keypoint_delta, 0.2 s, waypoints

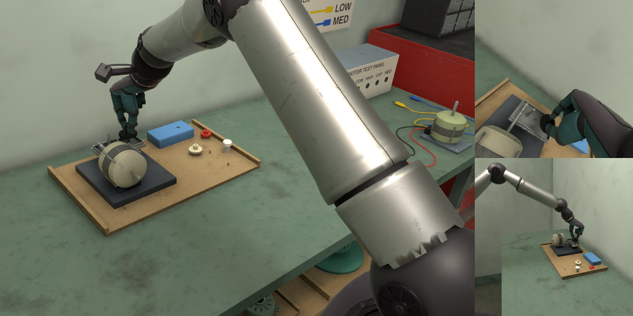R -209 480 878, 1 100 0, -67 1 74, 2, tips 16 35 124, 16 58 125, 7 44 65, -10 42 57, -22 41 52. Camera 585, 3 53 85, 100 -6 0

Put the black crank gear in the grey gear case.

R499511501497500503503500496t500507498i501493498m500500501r500500500l500500500
